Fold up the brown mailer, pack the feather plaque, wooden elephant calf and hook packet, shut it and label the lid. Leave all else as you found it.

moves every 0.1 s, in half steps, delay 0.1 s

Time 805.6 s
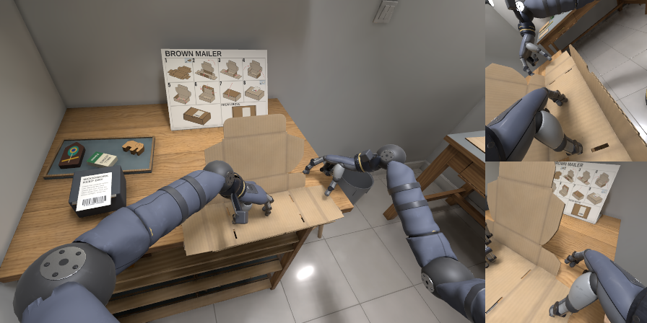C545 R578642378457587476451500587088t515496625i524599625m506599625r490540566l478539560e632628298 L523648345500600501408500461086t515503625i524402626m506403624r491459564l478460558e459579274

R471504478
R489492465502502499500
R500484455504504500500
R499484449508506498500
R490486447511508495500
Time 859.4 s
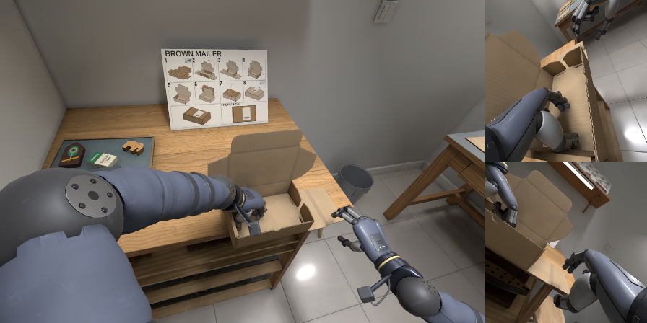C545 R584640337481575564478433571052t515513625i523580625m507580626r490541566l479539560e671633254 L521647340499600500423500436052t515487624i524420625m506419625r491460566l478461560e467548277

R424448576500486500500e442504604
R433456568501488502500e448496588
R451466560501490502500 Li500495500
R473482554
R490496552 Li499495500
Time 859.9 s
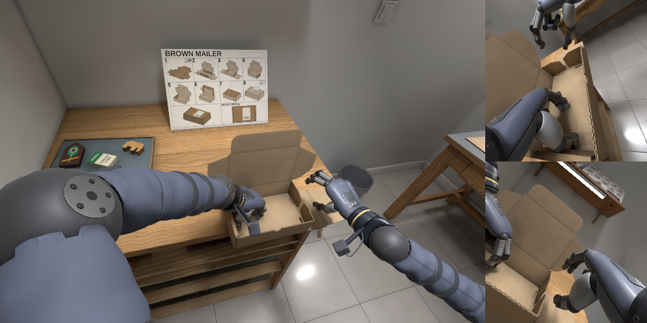C545 R565627355473574561470433568052t515513625i523580625m507580626r490541566l479539560e657633279 L521647340500600500423500436052t515487624i524420626m507419625r491460566l478461560e467548277

R498502546
R501504542 Lm500498502
R500504540
R500504531
R503502496m499502500
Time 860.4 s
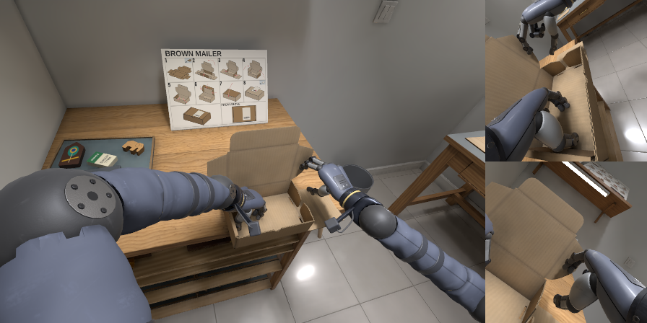C545 R564626368473574561470433568051t515513625i523580625m507579625r490541566l479539560e653631286 L521647340499600500423500436052t515487624i523419625m506420625r491460566l478461560e467548277

R506500459
R513504445
R523512446500502500500e531504463
R539528443499508498500e540506445 Li501497500
R553544436497512499500e545508424
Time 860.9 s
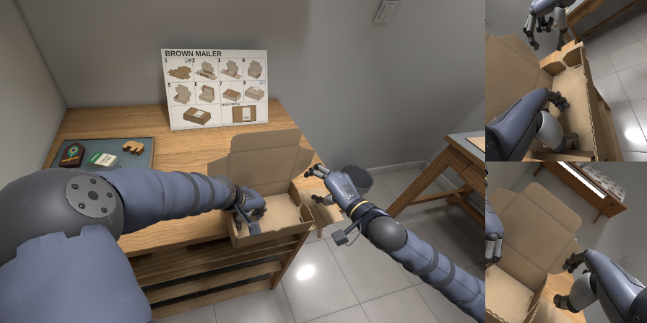C545 R567627357473574562470433568052t515513625i523580625m506581625r490541566l479539560e658632279 L521647340499600500423500436052t515487624i523419625m506420625r491460566l478461560e467548277

R563552429498512501500m501499500
R567552429500512500500
R561552434500512500500
R552550443500512500500e533490413 Li500499500m500496501
R539552456499512498500e516494429
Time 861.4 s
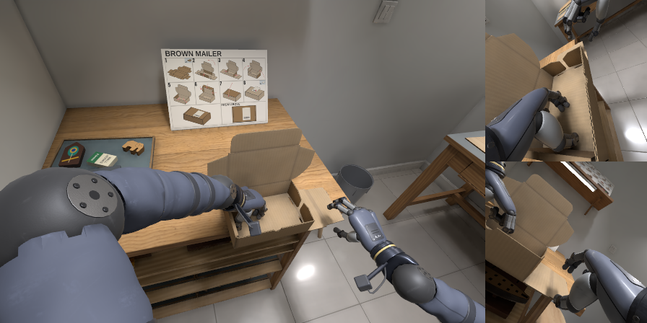C545 R586641337480574564479433571052t515513625i523580625m507580625r490541566l479539560e673632249 L521647340499600500423500436052t515487624i524418625m506420625r491460566l478461560e467548277

R526556472500510500500e499504440
R515570486500510500500e482516444 Li500500501
R509584491502510499500e468526449 Li500501501
R503600496502512499500e455532453
R500606500500512500500e448534463
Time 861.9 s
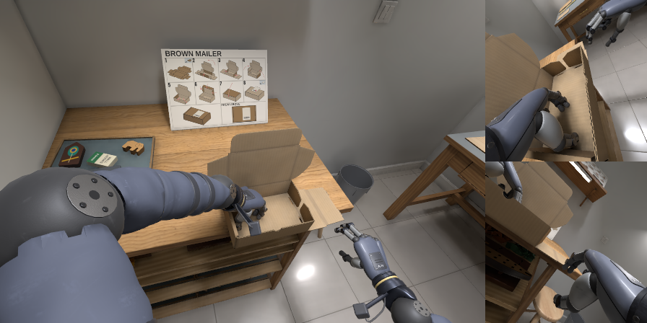C545 R592657330486573566485432572052t515513625i523580625m507580625r490541566l479539560e670635237 L521647340500600500423500436053t515486624i524418626m506420625r491460566l478461560e467548277

R498568501500508500500e467520478 Li500502500
R500524500 L498518496
hold
Li500502500
R496500506
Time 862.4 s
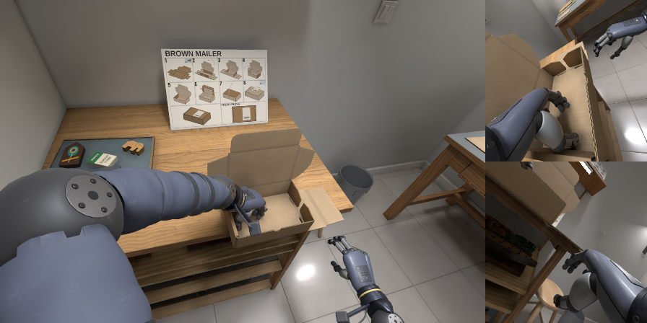C545 R592671330490573568490432572052t515513625i523580625m507580625r490541566l479539560e663639231 L521647340500600500423500436052t515487624i524418626m506420625r491460566l478461560e467548277

R491502531500502500500 Li500503500
R483502555500504500500
R482502563
R484500554500502500500 Li500503500
R490486534 Li500504500
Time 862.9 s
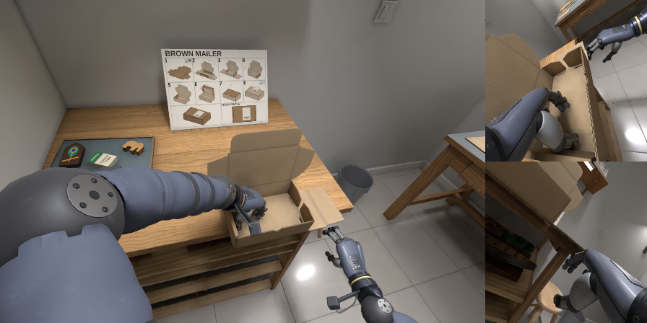C545 R589672341492573568491432572052t515513625i523580625m507580625r490541566l479539560e656644240 L521647340500600500423500436052t515487624i524418625m506420625r491460566l478461560e467548277

R495472516
R499454507498498501500e520490522
R500438504500496500500e530484525 Lt499500500m500495502
R499438503500494500500m499501500
R492444502498492501500 Li500505500
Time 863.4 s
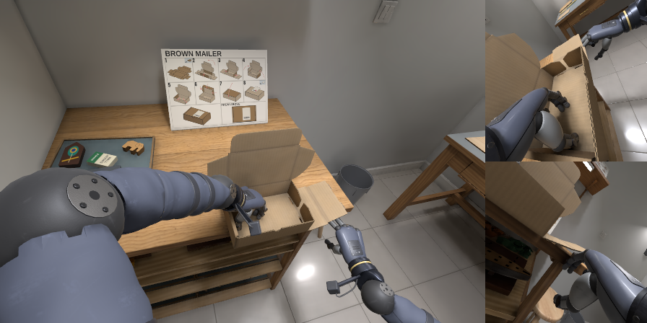C545 R588662344491573568490431572052t515513625i523580625m507580625r490541566l479539560e659642244 L521647340500600500423500436052t515487624i524419625m506420625r491460566l478461560e467548277

R479450502496488502500
R464454500496482504500
R456454497491480504500i501501500 Lm500494502
R454454493487482502500
R464462495487482500500
